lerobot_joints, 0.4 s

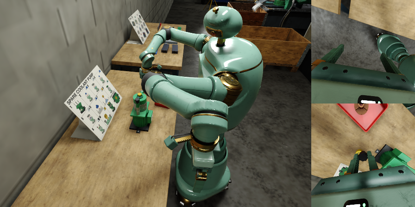R joints 104 33 -106 108 -116 91 7, 450 -125 165, 1 0 -100, -65 76 0, 25. L joints 111 14 68 109 25 129 5, 205 580 360, 0 0 -100, 0 -100 0, 110. Torso joints 319. Base. Camera 299 899 853, 7 -78 -63, -99 -10 2
{"right_j1.pos": 103.8, "right_j2.pos": 32.9, "right_j3.pos": -105.8, "right_j4.pos": 108.2, "right_j5.pos": -116.4, "right_j6.pos": 91.1, "right_j7.pos": 6.7, "right_grip.pos": 23, "left_j1.pos": 110.6, "left_j2.pos": 14.1, "left_j3.pos": 68.0, "left_j4.pos": 109.5, "left_j5.pos": 24.8, "left_j6.pos": 129.4, "left_j7.pos": 5.3, "left_grip.pos": 100, "t1.pos": 319.0, "forward.pos": 0.0, "left.pos": 0.0, "turn_left.pos": 0.0}

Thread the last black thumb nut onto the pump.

{"right_j1.pos": 111.4, "right_j2.pos": 29.5, "right_j3.pos": -107.4, "right_j4.pos": 106.8, "right_j5.pos": -108.6, "right_j6.pos": 90.9, "right_j7.pos": -39.6, "right_grip.pos": 0, "left_j1.pos": 110.7, "left_j2.pos": 14.1, "left_j3.pos": 68.0, "left_j4.pos": 109.5, "left_j5.pos": 24.8, "left_j6.pos": 129.4, "left_j7.pos": 5.3, "left_grip.pos": 100, "t1.pos": 319.0, "forward.pos": 0.0, "left.pos": 0.0, "turn_left.pos": 0.0}
